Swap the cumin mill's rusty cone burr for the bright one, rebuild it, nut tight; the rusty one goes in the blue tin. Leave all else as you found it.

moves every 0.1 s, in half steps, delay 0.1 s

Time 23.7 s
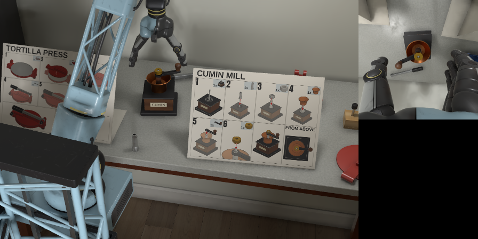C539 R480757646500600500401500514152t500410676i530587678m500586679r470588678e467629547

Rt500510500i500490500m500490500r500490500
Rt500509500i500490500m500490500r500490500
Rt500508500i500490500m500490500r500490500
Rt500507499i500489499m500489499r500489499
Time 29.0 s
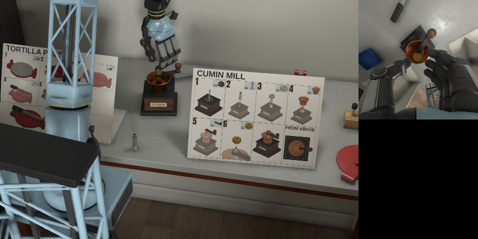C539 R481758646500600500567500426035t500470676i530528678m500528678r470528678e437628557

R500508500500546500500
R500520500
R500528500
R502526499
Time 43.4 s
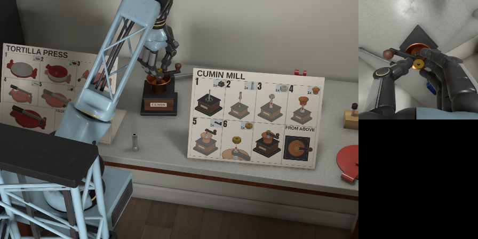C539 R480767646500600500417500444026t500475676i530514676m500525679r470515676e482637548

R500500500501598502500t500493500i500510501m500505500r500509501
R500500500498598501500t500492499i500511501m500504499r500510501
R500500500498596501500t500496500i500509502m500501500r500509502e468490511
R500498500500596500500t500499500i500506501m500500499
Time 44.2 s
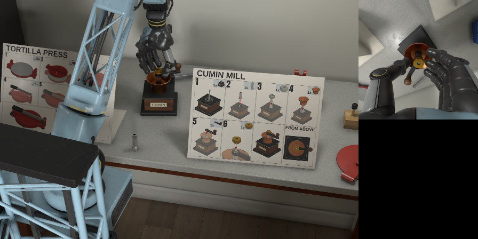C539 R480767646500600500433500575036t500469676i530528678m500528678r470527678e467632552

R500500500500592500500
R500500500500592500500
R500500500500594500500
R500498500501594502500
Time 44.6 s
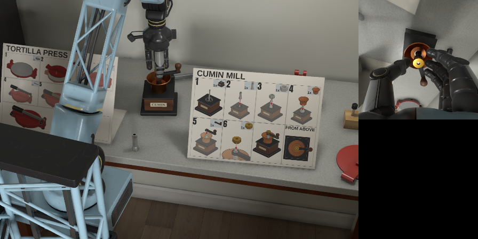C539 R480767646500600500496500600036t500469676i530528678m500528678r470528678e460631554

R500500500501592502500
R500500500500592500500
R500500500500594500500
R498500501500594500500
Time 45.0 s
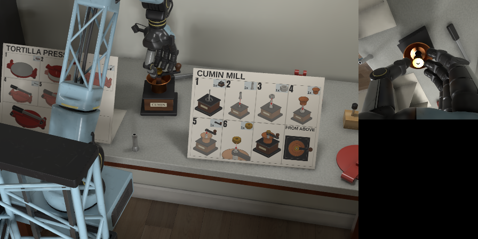C539 R481767646500600500553500585035t500469676i530528678m500528678r470528678e453630556

R499500498500592500500e477500507
R499500498500592500500
R500500500500594500500
R500500500500594500500
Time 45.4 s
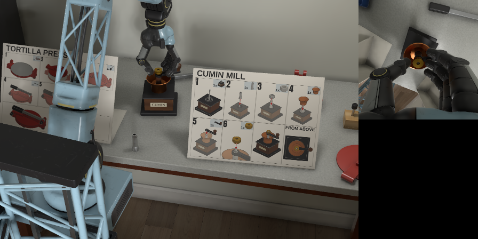C539 R480767646500600500595500531035t500469676i530528678m500528678r470528678e448630558

R500500500500592500500
R500500500500592500500
R500500500501594502500
R500500500500594500500
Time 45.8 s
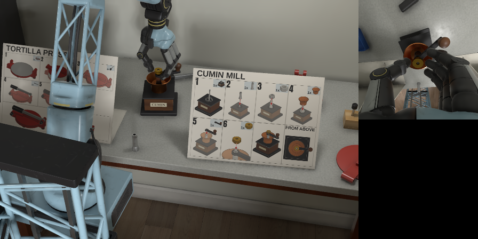C539 R480767646500600500590500456035t500469676i530528678m500528678r470528678e442630560

R500500500500592500500
R498500501500580500500
R500500500500548500500
hold
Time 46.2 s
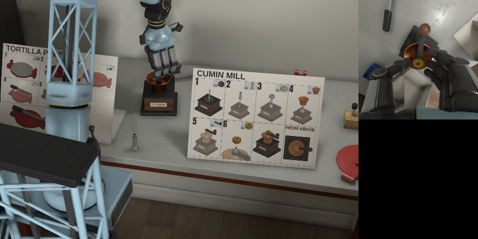C539 R480767646500600501544501410035t500469676i530528678m500528678r470528678e436631562

hold
hold
Rt500503500i500498500m500497500r500498500
Rt500506500i500495500m500494500r500494500
R500500500500498500500t500509500i500491500r500491500
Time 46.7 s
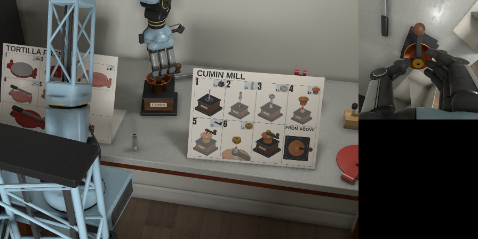C539 R480767646500600501538500407035t500470676i530528678m500528678r470528678e435631562

Rt500505500i500496500m500495500r500495500
R500500500500498500500t500505500i500495500m500495500r500495500
Rt500502499i500499500m500498499r500499500
Rt500507497i500498499m500496498r500498499
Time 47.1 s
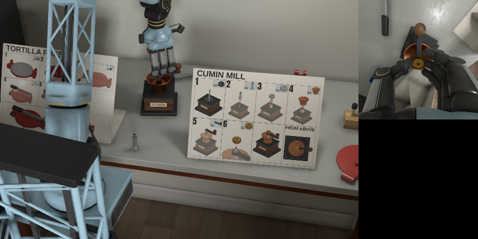C539 R480767646500600501539500408024t500475676i530521678m500523679r470521678e435631562

R500500500500492500500t500511496i500497499m500494498r500497499
R499500498500460500500t500512496i500496499m500493498r500496499
R501498498500426500500i500496499
R501498498500410500500m500491497r500497499
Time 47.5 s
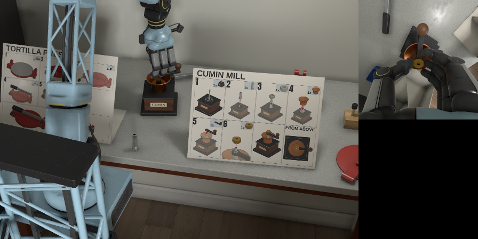C539 R480767646500600500549500413023t500477675i530518677m500523678r470517677e436631562

R501498498500406500500
R503498497500406500500
R503498497500406500500i500499500
R504498499500406500500
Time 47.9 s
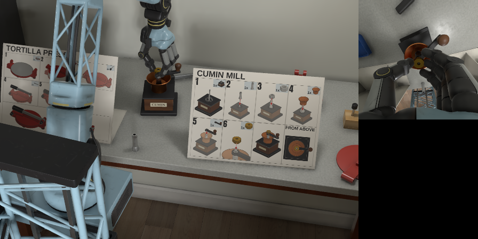C539 R480767646500600500593500462022t500478675i530516676m500523678r470515676e442631560

R504498499500404500500
R504498499502404499500e535498486
R504498499502406499500
R504498499500406500500
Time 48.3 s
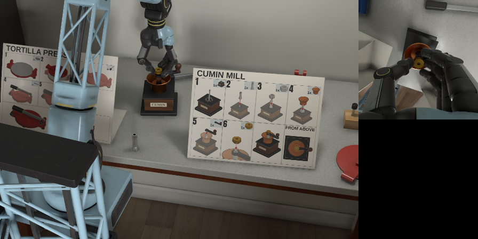C539 R480767646500600500595500530022t500478675i530515676m500523678r470515676e448630558

R502500499500406500500
R502500501500406500500
R504498501500406500500
R502498501500406500500
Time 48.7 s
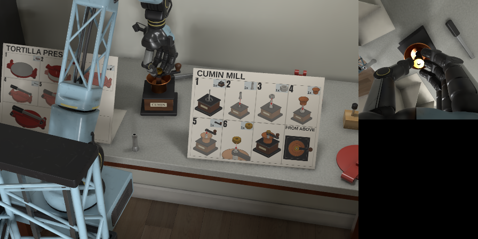C539 R480767646500600500555500583022t500478675i530515676m500523678r470515676e454630556

R502498501502406499500
R502498501502406499500
R502500501500404500500
R502500501500404500500
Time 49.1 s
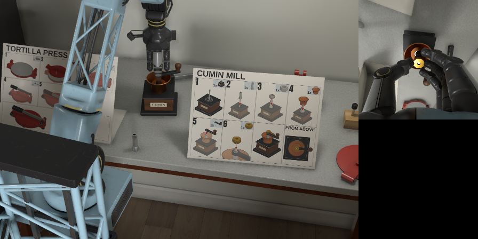C539 R480767646500600500490500600022t500478675i530515676m500523678r470515676e460631554

R501498502500406500500e538506487
R501498502499406498500
R501500502499404498500
R500500500500402500500
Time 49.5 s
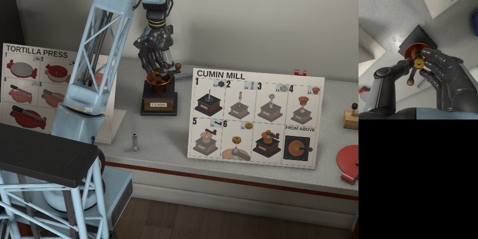C539 R480767646500600500429500570022t500478675i530515676m500524678r470515676e467632552

R500498500500402500500
R498500501500404500500
R498500501500404500500m500489497r500499500
R498498499500402500500
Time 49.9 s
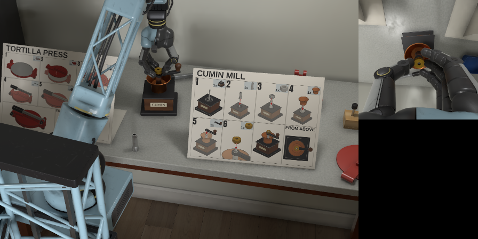C539 R481767646500600500401500515022t500479675i530515676m500524678r470515676e475634550

R498500499500402500500
R499500498500404500500
R499500498500404500500
R499500496500414500500e544520487
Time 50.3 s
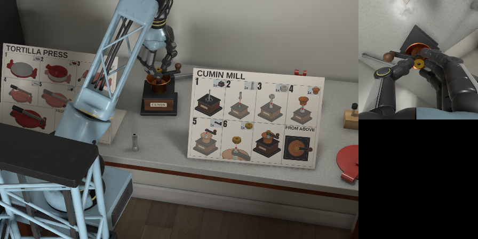C539 R481767646500600500420500439022t500478675i530515676m500523678r470514676e483637548

R499500496500450500500
R499500496500484500500
hold
hold
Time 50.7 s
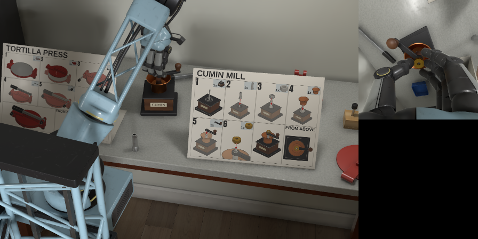C539 R480767646500600500451500413022t500478675i530515676m500523678r470514676e489640546

R501498496t500507498m500493498
R501498496500510500500t500502500m500498500
R501498496500542500500t500499500m500501500
R499498496500578500500i500501500r500501500
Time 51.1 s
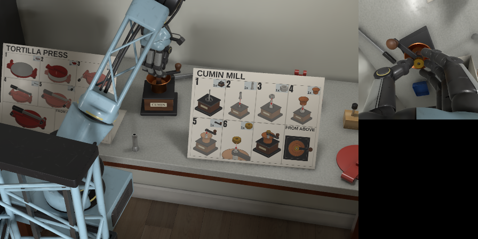C539 R480767646500600501446500416024t500477676i530515676m500524679r470514676e489640546

R499500498500596500500t500500499i500502500m500501499r500502500
R500500500500600500500t500500499m500501500
R500500500498598501500t500497499i500505500m500504500r500505500
R500498500500598500500t500493500i500509501m500506500r500510501
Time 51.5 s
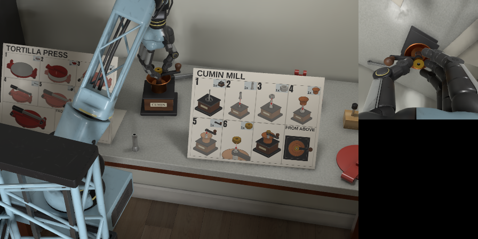C539 R480767646500600501405500469027t500475676i530517676m500525678r470516676e480636548

R500498500500598500500i500510501r500511501
R499498498501596502500t500496500m500502499r500508501
R500500500501596502500t500499500m500499500r500505501
R500500500500596500500i500502501m500498500
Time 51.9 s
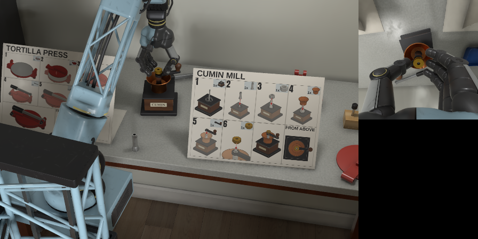C539 R480767646500600501408500539037t500469676i530526677m500530678r470526677e472633550

R498500501500596500500
R500500500500594500500
R502500499498594501500
R500500500500592500500
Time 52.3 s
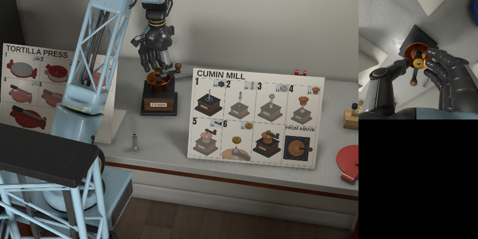C539 R480767646500600500455500589036t500469676i530528678m500528678r470528678e464631552

R498500501500592500500
R499498498501594502500
R500498500501594502500
R500500500500592500500e477498507
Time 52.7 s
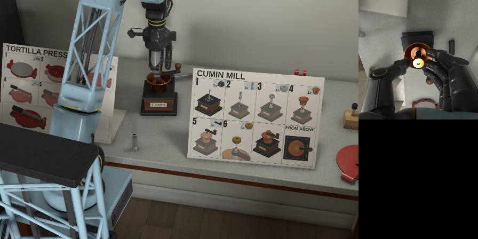C539 R480767646500600500522500598036t500469676i530528678m500528678r470528678e458630554

R500500500500592500500
R502500499500594500500
R500500500500594500500
R498500501500592500500
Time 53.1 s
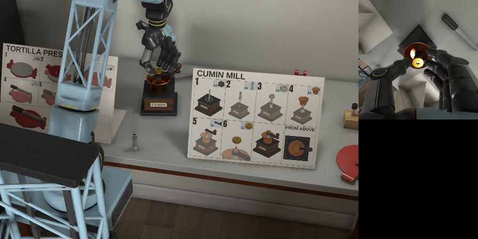C539 R481767646500600500579500561036t500469676i530528678m500528678r470528678e452630556

R498500501500592500500
R500500500500594500500
R500500500500594500500
R500500500500592500500
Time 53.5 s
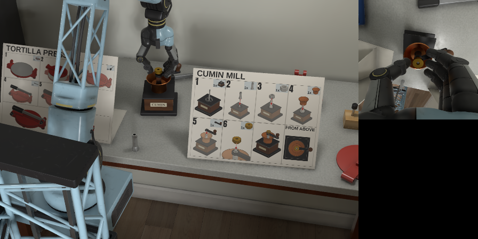C539 R480767646500600500600500497036t500469676i530528678m500528678r470528678e446630558

R500500500500592500500
R500500500501592502500
R500500500501594502500
R499500498500594500500
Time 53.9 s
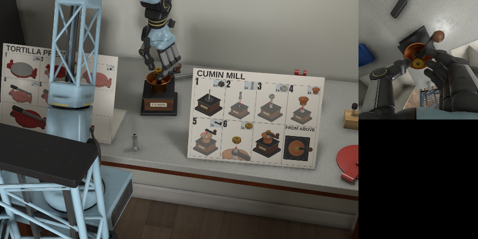C539 R480767646500600500581500441036t500469676i530528678m500528678r470528678e440631560

R500500500500582500500
R500500500500546500500
hold
hold
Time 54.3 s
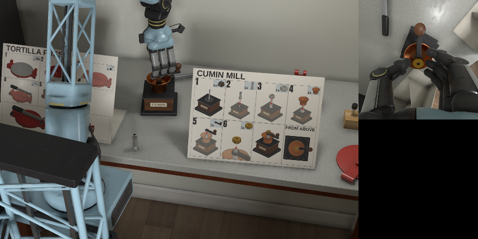C539 R480767646500600501538501407036t500469676i530528678m500528678r470528678e435631562

hold
Rt500502500i500497500m500498500r500498500
Rt500505500i500495500m500494500r500495500
Rt500509500i500495500m500491500r500491500
Rt500506500i500495500m500495500r500496500
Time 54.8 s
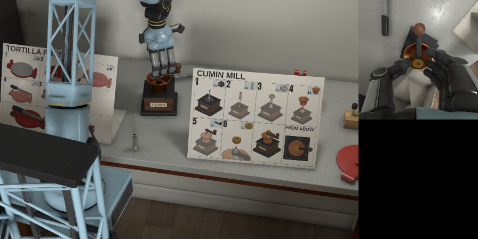C539 R480767646500600501538501408032t500471676i530526678m500526678r470526678e435631562

R500500500500498500500t500504500i500495500m500495500r500495500
Rt500501500i500499500m500499500r500501500
Rt500505498i500499499m500496499r500498499
R500500500500492500500t500509497i500497499m500494498r500497499
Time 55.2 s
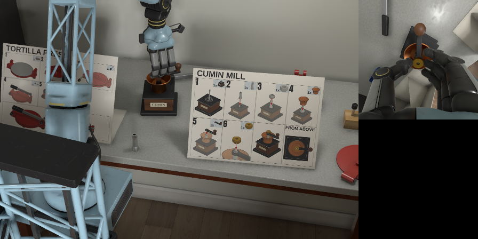C539 R480767646500600501539501408025t500475676i530520678m500523679r470521678e435631562

R500500500500460500500t500512495i500496498m500493497r500495498
R500500500499426498500t500511496r500496499
R501500498499410498500i500497499m500492497r500497499
R501498498500408500500m500491498
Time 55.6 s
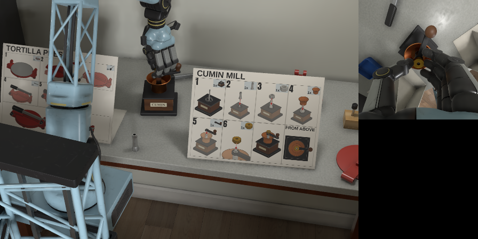C539 R480767646500600500563500422023t500477675i530517677m500523678r470517676e437631561

R501498498500406500500
R503498497500406500500e537496485
R501498498500406500500
R504500499500406500500
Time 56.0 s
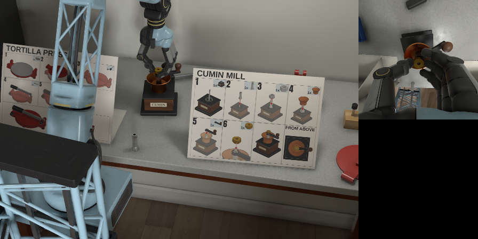C539 R480767646500600500599500488022t500477675i530516676m500523679r470515676e444630559

R502500499500406500500m500491497r500499500
R502498499500406500500
R504498499500406500500
R504500499500406500500
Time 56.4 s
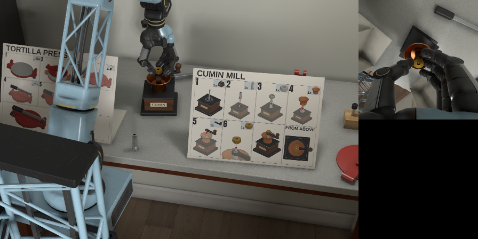C539 R480767646500600500584500554022t500477675i530516676m500523678r470515676e450630557

R502500499500406500500
R502498499500408500500
R502498501500408500500
R502500501500406500500
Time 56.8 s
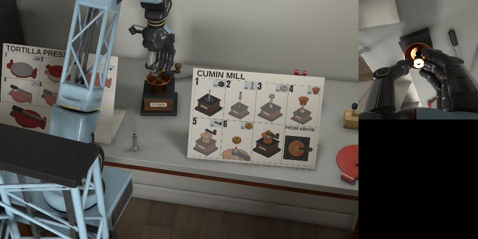C539 R480767646501600500532500595022t500477675i530516676m500523678r470515676e455630555

R502500501500406500500
R502498501500406500500
R502498501500406500500
R502500499500406500500
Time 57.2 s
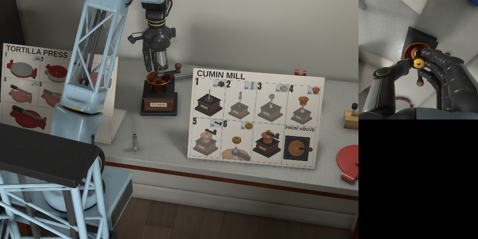C539 R480767646500600500464500593022t500477675i530516676m500523678r470515676e462631553

R500500500500406500500e538508489
R500500500500406500500
R500500500500404500500
R500500500499404498500
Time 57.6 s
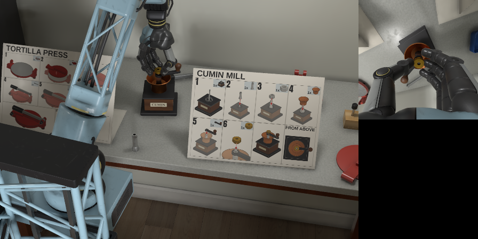C539 R480767646500600500417500556022t500478675i530516676m500523678r470515676e469632551

R500500500499404498500t500508498m500489497
R500500500500404500500
R500500500500402500500
R499500498500402500500
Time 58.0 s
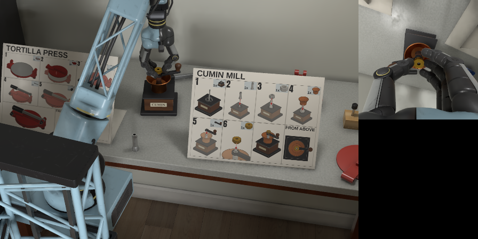C539 R480767646500600500402500480022t500478675i530516676m500523678r470515676e477635549

R499500498500404500500
R499500498500404500500
R499500498499414498500e543520490
R499500498500450500500t500510497i500499500
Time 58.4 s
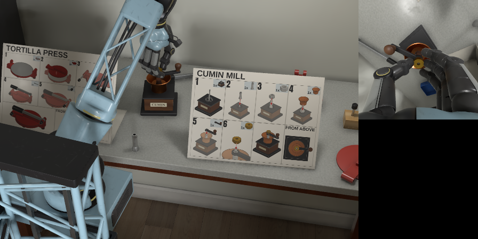C539 R480767646500600500439500421022t500477676i530516676m500523678r470515676e485638547

R501500498500484500500
hold
hold
Rt500507498m500493498
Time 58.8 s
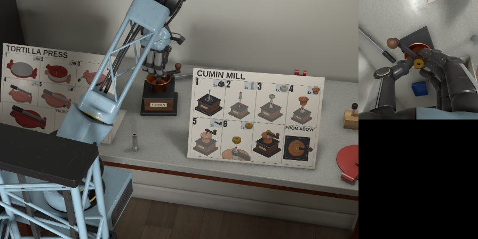C539 R480767646500600500451500413022t500477676i530515676m500523678r470515676e489640546

R499498498500510500500t500502500m500498500
R499498498500542500500t500499500i500501500m500501500
R499500498500578500500r500501500
R499500498500596500500t500499499i500502500m500501499r500502500
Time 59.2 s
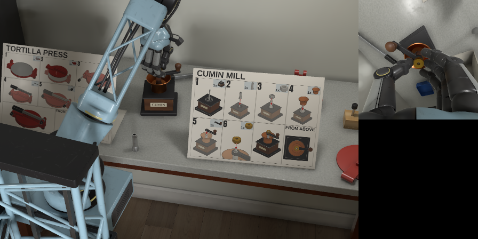C539 R480767646500600500435500424025t500476676i530515676m500524679r470515676e487639546

R499500498500598500500i500502500
R500500500501598502500t500497499i500505500m500504499r500505500
R500498500501598502500t500493500i500509501m500505500r500509501
R500498500500596500500i500509501r500510501
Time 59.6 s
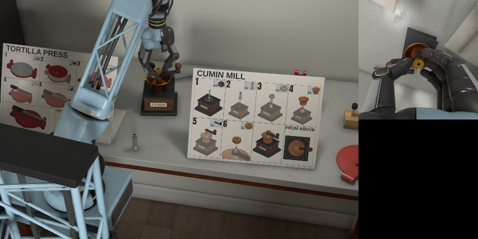C539 R480767646500600501401500486029t500474675i530518676m500526678r470518676e478635548

R500500500500596500500t500497500i500507501m500501500r500508501
R498500501500598500500t500499500i500505501r500505501
R500500500498598501500
R500498500498594501500
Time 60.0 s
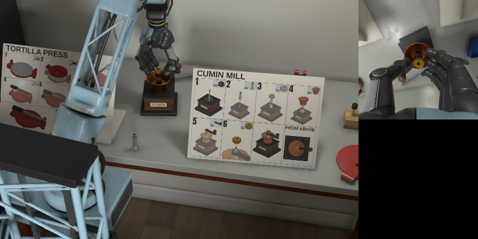C539 R480767646500600500416500555036t500469676i530527677m500529678r470527677e470632550

R500498500500594500500
R500500500500594500500
R499500498501592502500
R500500500500592500500
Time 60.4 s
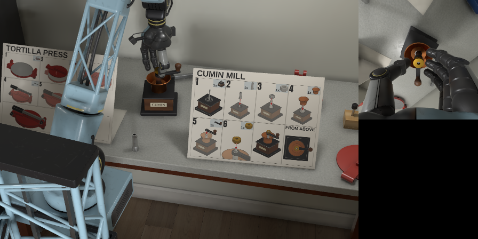C539 R480767646500600500471500596036t500469676i530528678m500529678r470528678e463631553

R500500500500594500500
R498500501500594500500
R500500500500592500500
R502498499500592500500
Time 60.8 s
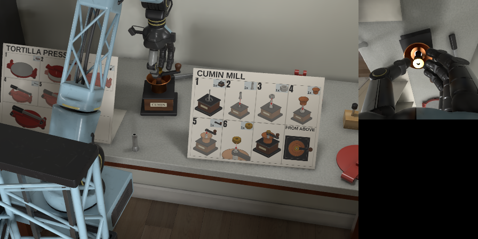C539 R480767646500600500538500592036t500469676i530528678m500529678r470528678e456630555

R500500500500592500500
R500500500500594500500
R500500500500594500500e479498506
R500500500500592500500
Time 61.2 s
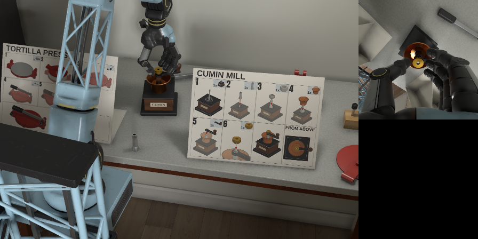C539 R480767646500600500588500547036t500469676i530528678m500529678r470528678e450630557

R500500500500592500500
R498500501500594500500
R498500501500594500500
R500500500500592500500
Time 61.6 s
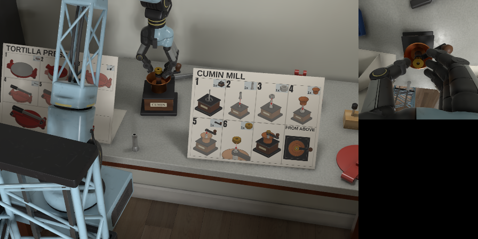C539 R480767646500600500598500480036t500469676i530528678m500529678r470528678e445630559

R502500499500592500500
R500500500500594500500
R500500500500594500500
R500500500500582500500
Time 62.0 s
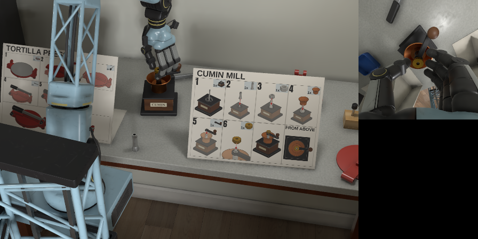C539 R480767646500600500563500422036t500469676i530528678m500529678r470528678e439631561

R500500500500546500500
R499500498500514500500
hold
R500500500
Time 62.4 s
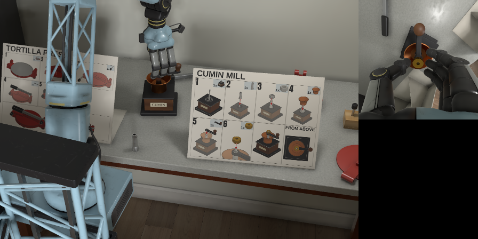C539 R480767646500600500538500407036t500469676i530528678m500529678r470528678e435631562

Rt500502500i500498500m500498500r500499500
Rt500505500i500495500m500494500r500495500
Rt500509500i500492500m500491500r500492500
Rt500501500i500501500m500499500r500501500
R500500500500498500500t500504499i500498500m500498499r500499500
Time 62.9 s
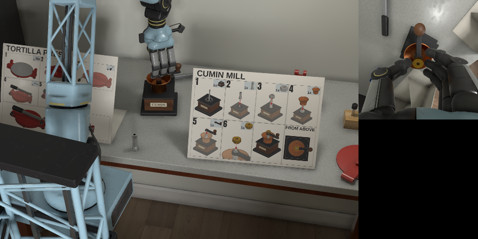C539 R480767646500600500538500408027t500473676i530524678m500524678r470524678e435631562

Rt500507497i500497499m500496498r500498499
R500500500500498500500t500512496i500494498m500494498r500494498
Rt500510497r500495499
R501498498500488500500i500497499m500494498
